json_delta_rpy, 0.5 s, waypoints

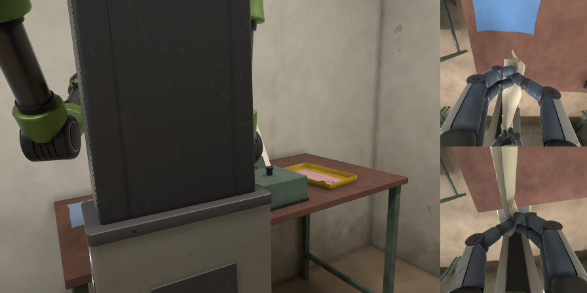R 366 -17 270, 0 -1 -100, 0 -100 1, 0, tips 0 -7 142, 12 8 144, -12 8 145. L 558 -16 270, 0 1 -100, 0 -100 -1, 0, tips 0 5 142, 12 -6 144, -12 -5 144. Base. Camera -542 132 474, 88 -42 -20, -44 -90 -4

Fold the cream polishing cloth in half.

{"right": {"position": {"x": -0.7, "y": -78.7, "z": -60.6}, "thumb": {"thumb_x": 0.0, "thumb_y": 19.5, "thumb_z": -10.9}, "index": {"index_x": 0.0, "index_y": -13.5, "index_z": -6.1}, "middle": {"middle_x": 0.0, "middle_y": -17.9, "middle_z": -8.7}}, "left": {"position": {"x": -1.2, "y": -78.9, "z": -61.0}, "thumb": {"thumb_x": 0.0, "thumb_y": -17.2, "thumb_z": -10.2}, "index": {"index_x": 0.0, "index_y": 14.6, "index_z": -7.4}, "middle": {"middle_x": 0.0, "middle_y": 14.0, "middle_z": -7.2}}, "base": {"forward": 0.0, "left": 0.1, "turn_left": 0.0}}
